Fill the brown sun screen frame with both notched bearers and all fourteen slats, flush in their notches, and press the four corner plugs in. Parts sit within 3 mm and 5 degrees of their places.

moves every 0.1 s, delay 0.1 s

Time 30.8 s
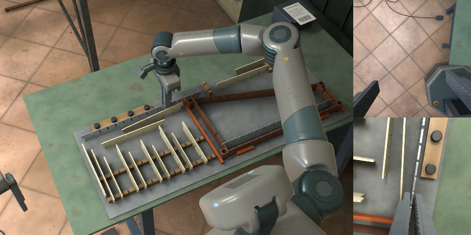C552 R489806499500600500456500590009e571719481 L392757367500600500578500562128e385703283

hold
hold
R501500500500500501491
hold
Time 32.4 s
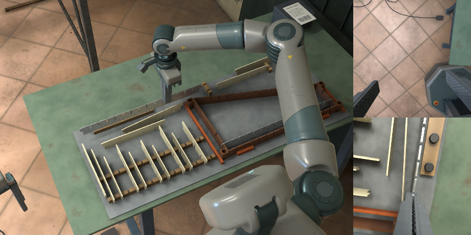C552 R490796499499600500456500590002e573715480 L392757367500600500578500562128e385703283

R562478500500500499500
R571489500
R574495501500500499500
R575498500500500498500
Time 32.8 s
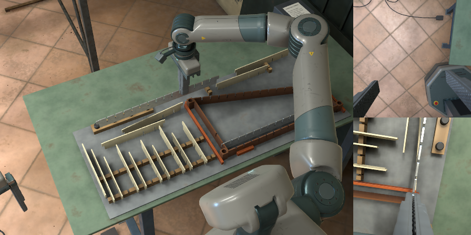C552 R507788499500600501455499590002e589711479 L393757367500600500578500562128e385702283

R575499500
R575499500500500498500e563510483
R575499500e562512480
R575499500500500498500e561513477
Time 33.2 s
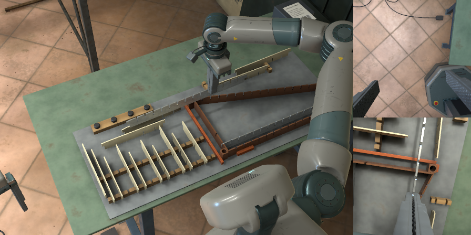C552 R530788500502600501455500589002e611714475 L393757367500600500578500562128e385703283

R575499499
R575499499501501498500
R574499499
R575499500
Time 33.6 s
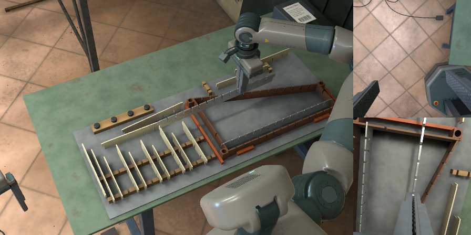C552 R554787500503600502455500589002e631719467 L393757367500600500578500562128e385703283

R574499500500500498500
R573499500
R571500499500500498500
R563502499
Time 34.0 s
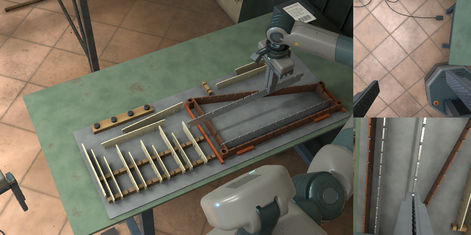C552 R577787501504600503455500590002e648728457 L393757367500600500578500562128e385703283

R553504499
R536507500501500499500
R522510500
R510508500
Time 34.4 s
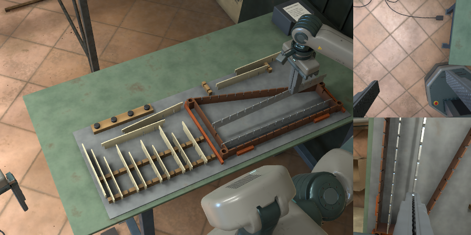C552 R595789501505600503456500590002e658736448 L393757367500600500578500562128e385703283

R504504499
hold
hold
hold
